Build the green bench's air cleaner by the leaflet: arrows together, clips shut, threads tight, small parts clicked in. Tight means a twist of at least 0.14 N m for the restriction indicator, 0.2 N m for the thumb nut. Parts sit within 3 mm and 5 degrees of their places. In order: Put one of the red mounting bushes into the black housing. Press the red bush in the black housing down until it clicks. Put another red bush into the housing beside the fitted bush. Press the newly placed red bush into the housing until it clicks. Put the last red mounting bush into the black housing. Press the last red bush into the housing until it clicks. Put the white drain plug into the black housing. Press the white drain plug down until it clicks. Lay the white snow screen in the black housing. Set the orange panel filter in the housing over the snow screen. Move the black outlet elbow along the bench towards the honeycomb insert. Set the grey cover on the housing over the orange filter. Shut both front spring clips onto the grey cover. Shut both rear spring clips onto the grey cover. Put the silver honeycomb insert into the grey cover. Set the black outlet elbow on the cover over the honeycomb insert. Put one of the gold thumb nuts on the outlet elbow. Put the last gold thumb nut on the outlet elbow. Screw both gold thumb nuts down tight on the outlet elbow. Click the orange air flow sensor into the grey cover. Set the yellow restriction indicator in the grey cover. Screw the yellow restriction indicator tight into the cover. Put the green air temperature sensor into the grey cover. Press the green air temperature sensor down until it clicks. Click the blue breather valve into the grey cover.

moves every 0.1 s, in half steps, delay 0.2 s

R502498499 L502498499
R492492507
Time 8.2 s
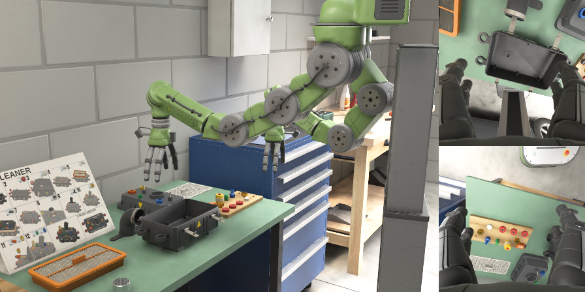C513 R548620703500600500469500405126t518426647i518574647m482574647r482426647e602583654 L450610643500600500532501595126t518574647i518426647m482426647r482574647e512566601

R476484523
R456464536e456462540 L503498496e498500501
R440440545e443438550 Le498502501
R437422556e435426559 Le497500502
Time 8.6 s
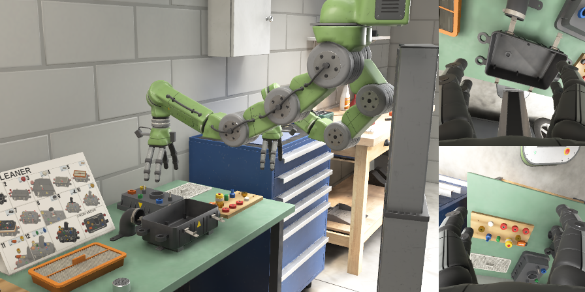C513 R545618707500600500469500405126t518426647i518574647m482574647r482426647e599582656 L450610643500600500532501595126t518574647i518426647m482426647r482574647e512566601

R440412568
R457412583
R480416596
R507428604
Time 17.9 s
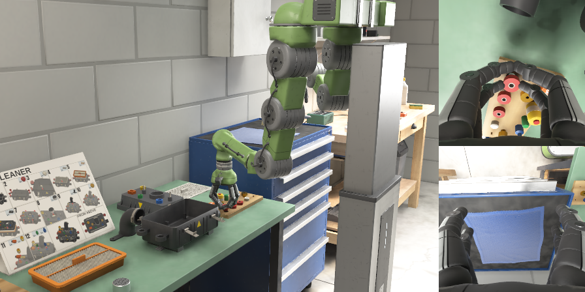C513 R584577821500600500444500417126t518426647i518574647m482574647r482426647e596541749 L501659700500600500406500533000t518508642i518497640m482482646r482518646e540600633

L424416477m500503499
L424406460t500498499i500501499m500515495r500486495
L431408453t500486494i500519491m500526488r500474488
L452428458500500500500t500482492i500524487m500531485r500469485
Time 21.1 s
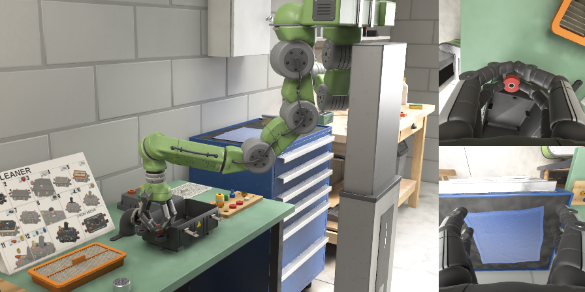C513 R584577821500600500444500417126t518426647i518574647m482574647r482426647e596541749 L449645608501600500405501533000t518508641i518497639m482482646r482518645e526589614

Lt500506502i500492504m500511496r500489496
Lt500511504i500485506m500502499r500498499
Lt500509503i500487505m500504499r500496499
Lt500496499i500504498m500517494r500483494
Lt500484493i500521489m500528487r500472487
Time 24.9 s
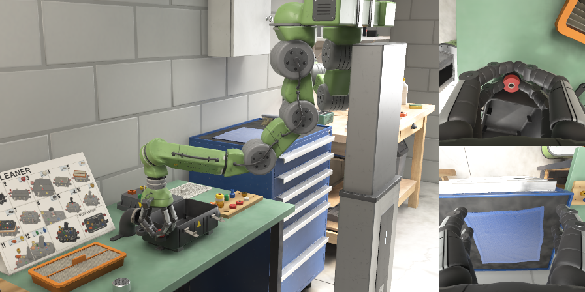C513 R584577821500600500444500417126t518426647i518574647m482574647r482426647e596541749 L450650608501600500406500533000t518510642i518496640m482481646r482519646e526590614

Lt500485493i500520490m500527488r500473488
Lt500482492i500525487m500530485r500469486
L500502497t500489495i500516492r500470486
Lt500496498i500507497m500525489r500475489
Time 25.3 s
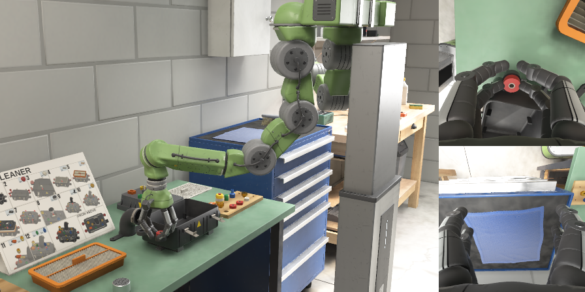C513 R584577821500600500444500417126t518426647i518574647m482574647r482426647e596541749 L450650608500600500406500533002t518511642i518493641m482482645r482519645e526590614

Lt500502502i500497502m500516495r500484495
Lt500509504i500488505m500506499r500494499
Lt500511504i500485506m500502500r500498500
Lt500503501i500496502m500510497r500490497
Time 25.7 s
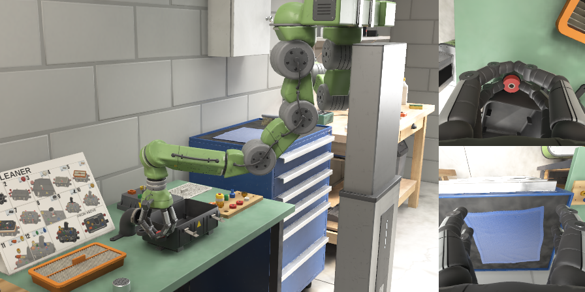C513 R584577821500600500444500417126t518426647i518574647m482574647r482426647e596541750 L450650608500600500406500533000t518510642i518495641m482481646r482519646e526590614

Lt500490495i500514493m500523490r500477490
Lt500482492i500525487m500531485r500469485
Li500519489
Lt500492496i500511494
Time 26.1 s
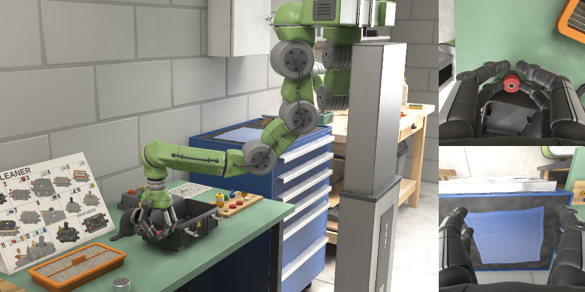C513 R584577821500600500444500417126t518426647i518574647m482574647r482426647e596541750 L450650608500600500406500533000t518510642i518494641m482481646r482519645e526590614

L501500499t500496498i500506497m500525489r500475489
L501498499t500507502i500492503m500510496r500490496
Lt500518505i500478507m500496501r500504501
Lt500519505i500476507m500492501r500508501
Lm500491501r500509501
Lt500505501i500492501m500494501
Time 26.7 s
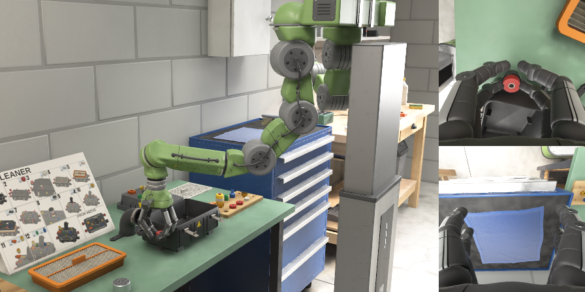C513 R584577821500600500444500417126t518426647i518574647m482574647r482426647e596541750 L450650608500600500406500533019t518520645i518485644m482479646r482520646e526590614

L501486499t500501500m500498500r500502500
L503468497
L518466493t500499500r500499500
L540480483
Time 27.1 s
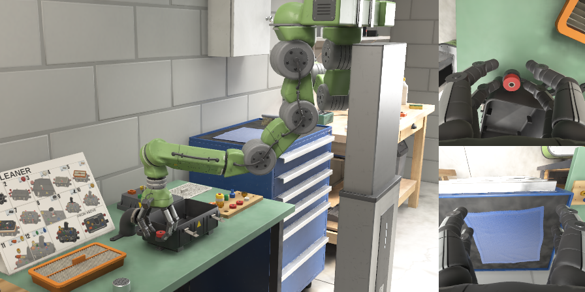C513 R584577821500600500444500417126t518426647i518574647m482574647r482426647e596541749 L450647608500600500406500533039t518528647i518472647m482473647r482527646e527590614

L541498484t500499500i500501500
L520510492
L501524499
L494536500500500500500
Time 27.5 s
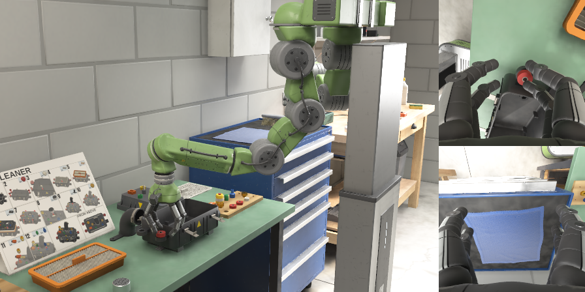C513 R585577821500600500444500417126t518426647i518574647m482574647r482426647e596541749 L456645606500600500405500533038t518527647i518473647m482473647r482527646e532590614

L490538501
L494544500r500504503
L501544499r500508505
Lr500513508
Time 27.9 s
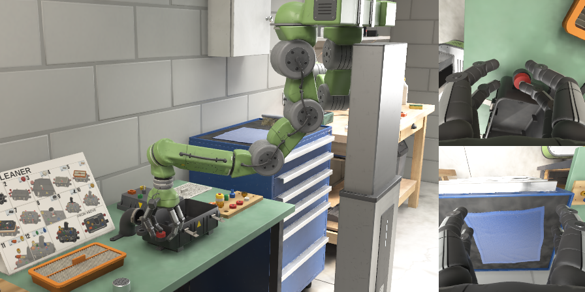C513 R585577821500600500444500417126t518426647i518574647m482574647r482426647e596541750 L454649607498600501406498533037t518527647i518473647m482473647r482518641e531591614

L511536494r500517510
Lr500520512
Lr500523512
L516518493r500525513
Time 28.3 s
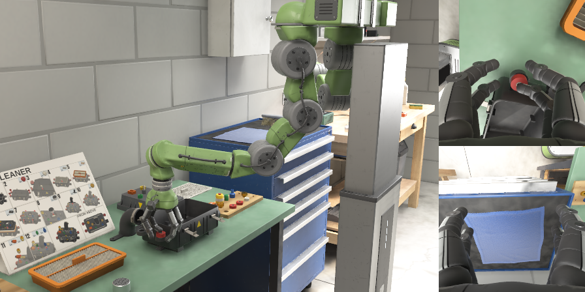C513 R585577821500600500444500417126t518426647i518574647m482574647r482426647e596541749 L453650607497600502406497533037t518527647i518473647m482473647r482516639e530591614

L520496492r500526512
L513464504493504496500r500525509
L496434524492508497500r500522505
L486414559490514501500r500504499
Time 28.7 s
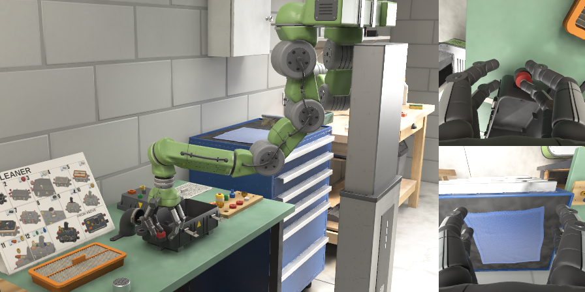C513 R585577821500600500444500417126t518426647i518574647m482574647r482426647e596541749 L456647606499600502406498533037t518527647i518473647m482473647r482526648e532591614

L490418595489520503500r500490496
L506442619486524506500r500487496
L520466630487528507500r500490497
L535490632487530507500
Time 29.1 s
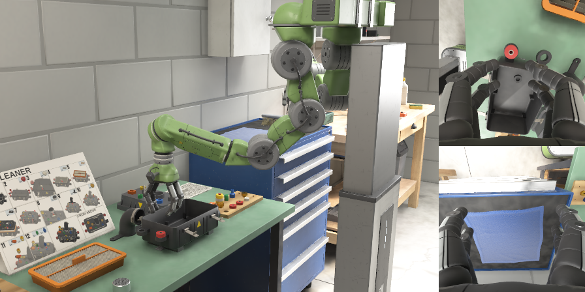C513 R584577821500600500444500417126t518426647i518574647m482574647r482426647e596541750 L453632621497600495410500544037t518527647i518473647m482473647r482534649e530587617

L542504630487532510500
L550520626487534510500
L555526623489536511500
L561532617489536514500
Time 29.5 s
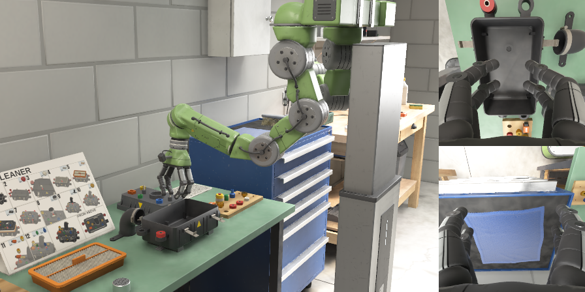C513 R585577821500600500444500417126t518426647i518574647m482574647r482426647e596541749 L460630649488598485422500562037t518527647i518473647m482473647r482527647e534586623

L566536615489538514500
L572538612490538516500
L575538609492536514500
L579542605493534516500
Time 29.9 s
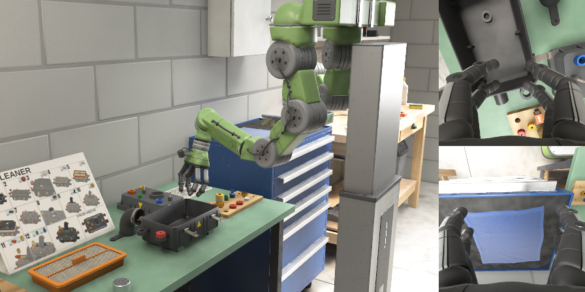C513 R584577821500600500444500417126t518426647i518574647m482574647r482426647e596541749 L472636674474595480441501581037t518527647i518473647m482473647r482527647e538589627

L582542602494534514500
L589540598497532514500
L595538592499530513500
L596534579499526510500
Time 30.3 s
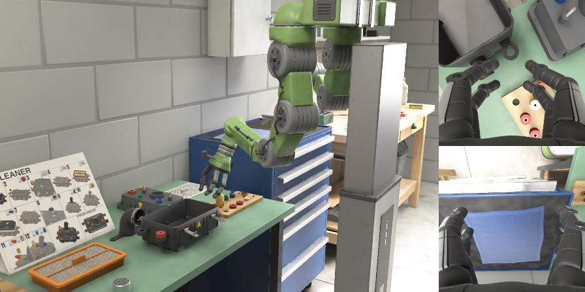C513 R584577821500600500444500417126t518426647i518574647m482574647r482426647e596541749 L489644696459589483462501593037t518527647i518473647m482473647r482527647e542591634

L593528565500520508500
L578518547500514506500
L557510528500508503500
L531504511500504500500
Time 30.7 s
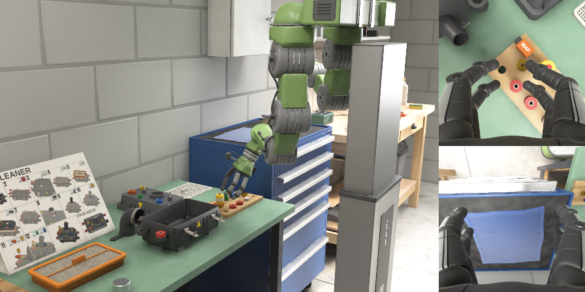C513 R585577821500600500444500417126t518426647i518574647m482574647r482426647e596541749 L508651713449585489479500598037t518527647i518473647m482473647r482527647e546591642

L513502501501502499500
L501500499
hold
hold
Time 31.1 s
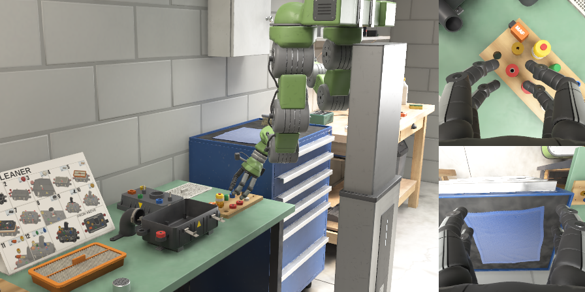C513 R584577821500600500444500417126t518426647i518574647m482574647r482426647e596541749 L514651716448585490482500598037t518527647i518473647m482473647r482527647e549591645

L492512497
L479530496
L470540493
L472542492
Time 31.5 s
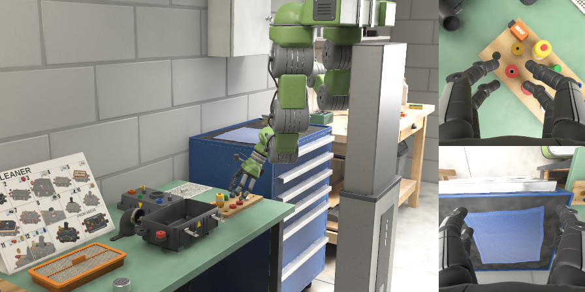C513 R585577821500600500444500417126t518426647i518574647m482574647r482426647e596541749 L513653715448585490481500598037t518527647i518473647m482473647r482527647e548591645

L479532493
L489520494
L496508496
hold
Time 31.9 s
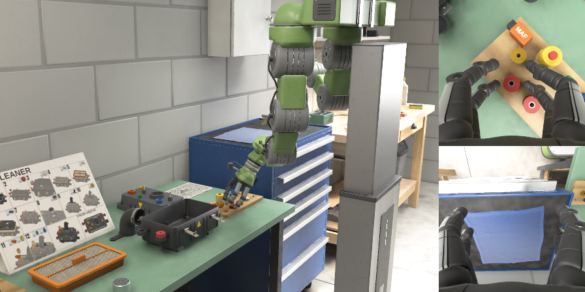C513 R584577821500600500444500417126t518426647i518574647m482574647r482426647e596541749 L507661715448585490481500598037t518527647i518473647m482473647r482527647e547592645

hold
hold
L499504496t500499500i500501500m500501500r500499500
Lt500493500i500507500m500506500r500494500
Lt500488500i500512500m500511500r500489500
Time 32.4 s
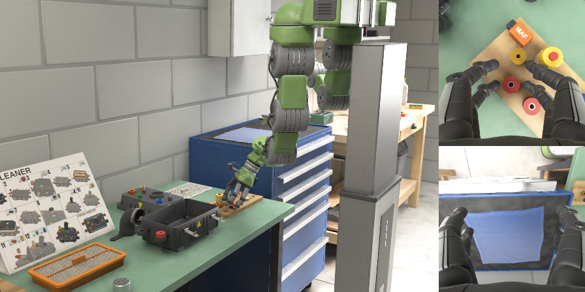C513 R585577821500600500444500417126t518426647i518574647m482574647r482426647e596541749 L507661715448585491481500598037t518527647i518473647m482473646r482527646e547592645

Lm500511500r500489500
Li500505500m500505500r500495500
L500502494i500503500m500499500r500493500
L500488494r500493499
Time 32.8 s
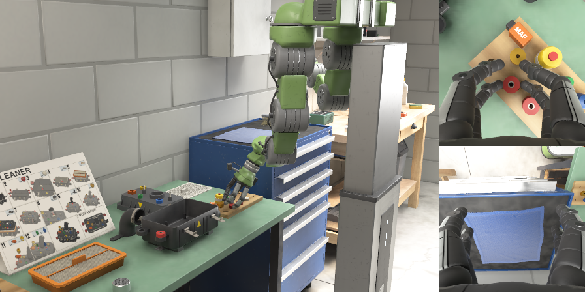C513 R585577821500600500444500417126t518426647i518574647m482574647r482426647e596541749 L507661715448585491481499598017t518516647i518483647m482478647r482522647e546592645

L497468492r500492499
L486450480500496500500t500494498i500508497m500511497r500492496
L472446460500492500500t500487495i500518492m500523492r500481492
L452444435500488500500t500481490i500527485m500533485r500472485
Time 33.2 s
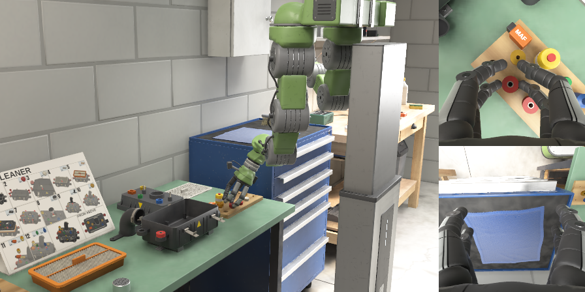C513 R584577821500600500444500417126t518426647i518574647m482574647r482426647e596541749 L507659714448585491482500598013t518515647i518485647m482476647r482519647e546592644

L436442417499486501500t500486493i500520489m500531486r500473487
L426442407499482501500t500508503i500490504m500508500r500496500
L424446404499478501500t500509503i500489505m500509500
L422450402499474501500i500489504m500511499r500495500
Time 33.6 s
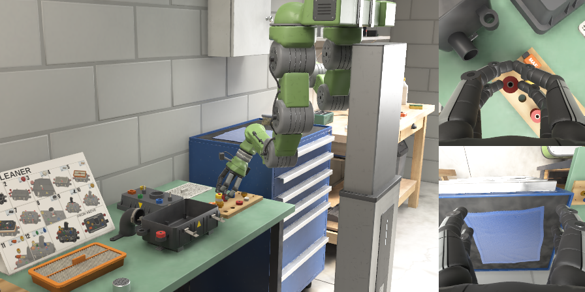C513 R585577821500600500444500417126t518426647i518574647m482574647r482426647e596541749 L498647703449585487474499597000t518506643i518496642m482479647r482517646e545592635

L422454402499474501500i500494502m500512498r500493499
L421456401499472501500i500498500m500512497r500491498
L419460400499472501500m500513496r500489497
L418464398499472501500t500499501i500501500m500513496r500488497
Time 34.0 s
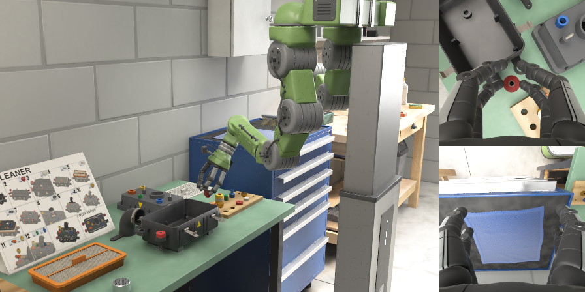C513 R584577821500600500444500417126t518426647i518574647m482574647r482426647e596541749 L482636683452585479459499591013t518515646i518485647m482480649r482521648e545591626

L417468397499472501500t500499500m500514495r500486496
L415472395499472501500r500485496
L415476395499472501500m500515494r500484495
L415484395499472501500m500516494r500483494
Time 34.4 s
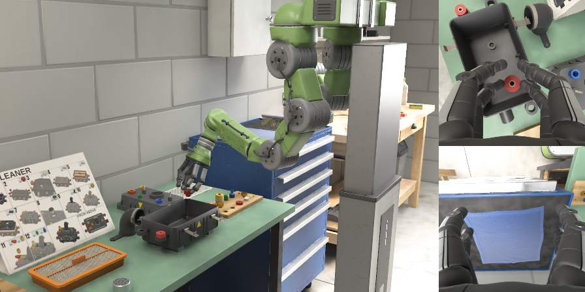C513 R585577821500600500444500417126t518426647i518574647m482574647r482426647e596541749 L465629662458586470442499581013t518514647i518485647m482481649r482521649e542590624

L415494395499474501500m500517493r500482494
L415510395499476501500r500481493
L419528400499478501500m500518492r500480492
L434552417499482501500r500479492
